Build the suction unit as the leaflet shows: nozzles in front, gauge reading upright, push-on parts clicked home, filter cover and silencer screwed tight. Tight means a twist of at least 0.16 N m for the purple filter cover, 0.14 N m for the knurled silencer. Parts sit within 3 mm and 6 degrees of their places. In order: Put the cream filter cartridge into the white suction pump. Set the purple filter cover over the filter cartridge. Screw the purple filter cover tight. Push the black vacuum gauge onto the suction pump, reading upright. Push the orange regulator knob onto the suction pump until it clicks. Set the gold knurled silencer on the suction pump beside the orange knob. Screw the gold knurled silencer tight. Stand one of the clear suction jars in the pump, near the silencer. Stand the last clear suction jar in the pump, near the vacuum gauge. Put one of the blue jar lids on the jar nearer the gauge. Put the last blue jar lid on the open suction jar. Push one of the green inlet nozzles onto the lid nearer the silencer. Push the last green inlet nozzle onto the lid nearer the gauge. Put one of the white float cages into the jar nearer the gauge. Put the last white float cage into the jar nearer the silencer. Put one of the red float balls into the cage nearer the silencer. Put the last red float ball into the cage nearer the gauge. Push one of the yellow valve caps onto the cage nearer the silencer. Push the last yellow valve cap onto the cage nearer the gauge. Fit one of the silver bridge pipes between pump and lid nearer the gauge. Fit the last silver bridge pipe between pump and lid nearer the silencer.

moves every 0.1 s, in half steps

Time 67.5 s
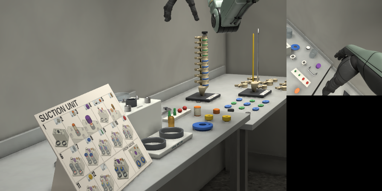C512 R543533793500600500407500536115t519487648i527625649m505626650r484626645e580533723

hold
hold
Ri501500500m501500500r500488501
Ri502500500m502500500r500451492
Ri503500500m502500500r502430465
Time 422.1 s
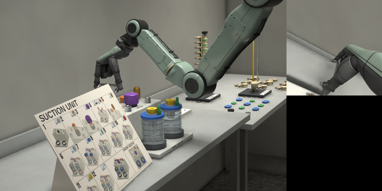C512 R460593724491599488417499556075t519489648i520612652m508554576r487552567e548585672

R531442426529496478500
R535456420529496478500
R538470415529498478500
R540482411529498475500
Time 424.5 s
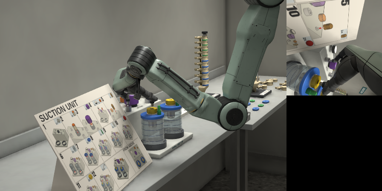C512 R491592662539563568413500550075t520489648i520612652m508554576r487552567e566601626

R498508501
R501510502
R502510499
R502512499
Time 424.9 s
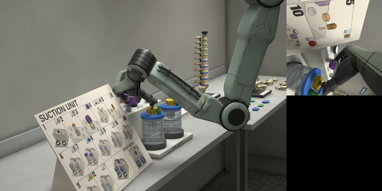C512 R491594662538563568413499549075t520489648i520612652m508554576r487552567e567602626

R499514498500502500500
R497514500
R499508498
R500504500
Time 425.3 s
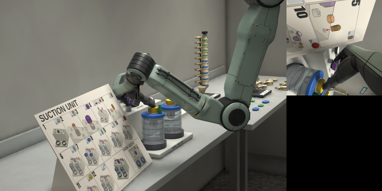C512 R490596661538562568413499550060t519501651i520607653m508554576r487552567e567602626

Rt500501500i499502499m500500501r500499500
R507502502499502498500t500493499i500507499m500500503r500499502
Rm500499504r500498504
Rm500499504r500499504
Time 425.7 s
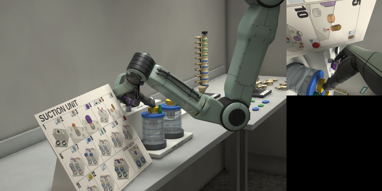C512 R490597661539563568414499550064t520499651i520611652m508553578r487551570e567602626

R501502502m500499503r500499503
Rm500500503r500499502
hold
Rr500500501
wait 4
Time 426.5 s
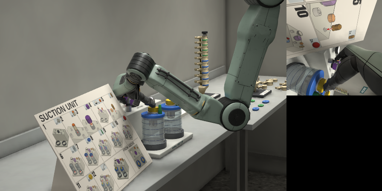C512 R490597661539563567414500551067t520497650i520613652m508553583r487550573e567602626

R498498501t500498499i500503499m500500502r500500502
Rt500493498i500508498m500500504r500499504
R500498503t500491498i500512497m500500506r500499506
R500498503t500492498m500500505
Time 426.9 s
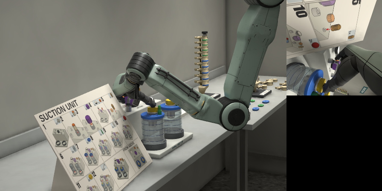C512 R490597662539563567414500551076t520491649i520619650m508553587r487549577e567602626

R498496501t500495499
hold
Rt499500500
Rt500501500
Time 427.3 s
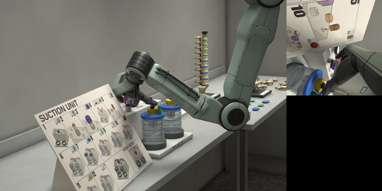C512 R490596662539563567414500551082t520486647i520623649m508553590r487549580e567601626

hold
R500498500
R503482503
R505462509500498500500
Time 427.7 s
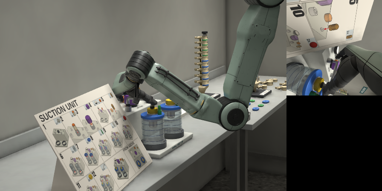C512 R490594662539563568414500550082t520487647i520623649m508553590r487549580e566601626

R506450529498492501500
R505448551498486501500
R505464577498476501500
R506480593498470501500
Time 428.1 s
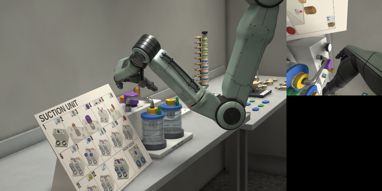C512 R491585673531564571408500540082t520487647i520623649m508553590r487549580e566601629

R507494594497470503500
R507504589497470503500
R508508583498472501500
R508510580498474501500
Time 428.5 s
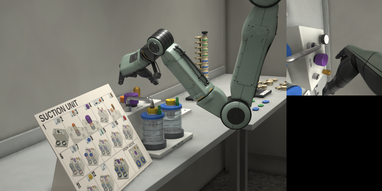C512 R492584693514566574402500519082t520487647i520623649m508553590r487549580e574603636

R508514580497474500500
R509516579496474501500
R512516579496474501500
R514516578497474500500
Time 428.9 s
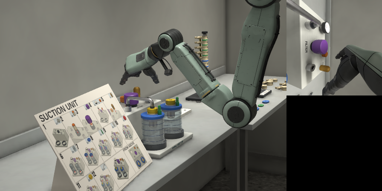C512 R493588711499568573400500499082t520487647i520623649m508553590r487549580e578604642

R514516578498474501500
R515514579498476501500
R519514581497474500500
R522516584496472498500
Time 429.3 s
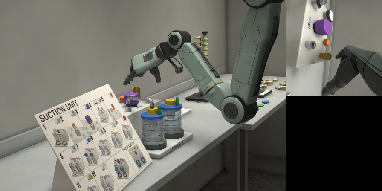C512 R496591728485570570402500479082t520487647i520623649m508553590r487549580e579603650

R526518591496470498500
R529518596496470498500
R534518598496468498500
R536518598496468498500
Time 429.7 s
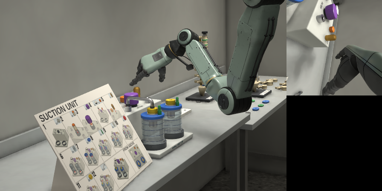C512 R502595749470572563410500457082t520487647i520623649m508553590r487549580e577598666

R538518594496468498500
R539518588496470498500
R536518582497472497500
R533518572497476497500
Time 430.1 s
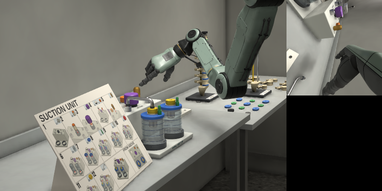C512 R509599769457574552423499436082t520487647i520623649m508553590r487549580e578589686

R532518565497478497500
R531518561497480497500
R524518553500482497500
R521520546500484497500
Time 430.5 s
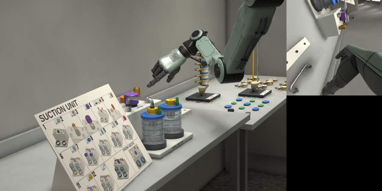C512 R515604782450575543434499425082t520487647i520623649m508553590r487549580e580577702

R519520541499484496500
R518522537499484496500
R515526530499484498500
R511526519499488498500
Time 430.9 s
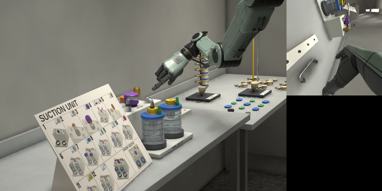C512 R519608789446576536444499417082t520487647i520623649m508553590r487549580e580564713

R507514508500494497500
hold
hold
hold
